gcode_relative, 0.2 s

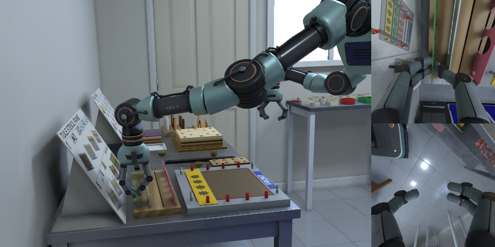R 605 -176 125, 0 0 -100, 99 16 0, 51, tips 0 -35 131, 12 33 132, -12 33 132. L 432 679 61, 7 -5 -100, -49 -87 1, 0, tips 0 6 145, 12 -7 146, -12 -7 146. Base. Camera -422 1170 450, 77 -61 -20, -63 -78 -3

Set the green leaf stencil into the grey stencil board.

T1 G91 G1 X0.1 Y-0.6 Z-6.1
T2 G91 G1 X-0.3 Y0.2 Z21.1
